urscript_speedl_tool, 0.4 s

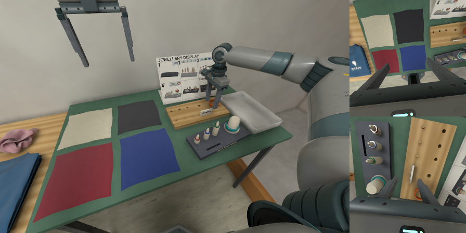R 202 444 584, 0 100 -1, -36 1 93, 67. L -209 155 433, 0 100 0, 94 0 35, 128. Base. Head -20 43. Camera 565, 0 68 73, 100 0 0

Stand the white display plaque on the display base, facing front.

speedl(in_tool([0.009, 0.019, 0.085, -0.01, 0.02, 0.00]), a=5) # right
rq_move(133) # right
speedl(in_tool([-0.001, 0.001, -0.001, 0.00, 0.00, 0.00]), a=5) # left
rq_move(0) # left
set_base([0.000, 0.000, 0.000])
set_head([0.00, 0.00])
